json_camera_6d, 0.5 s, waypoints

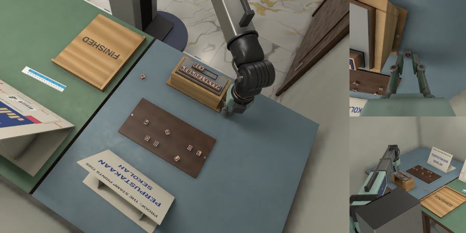R 189 -18 788, -7 37 93, 98 18 0, 22. Camera 743, 7 -37 -92
{"arm": {"position": [0.189, -0.018, 0.788], "rotation": [0.166, -0.910, 0.380, 0.984, 0.180, 0.001], "gripper": 0.022}}

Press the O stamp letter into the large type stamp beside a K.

{"arm": {"position": [0.188, -0.011, 0.800], "rotation": [0.156, -0.912, 0.380, 0.985, 0.170, 0.005], "gripper": 0.022}}
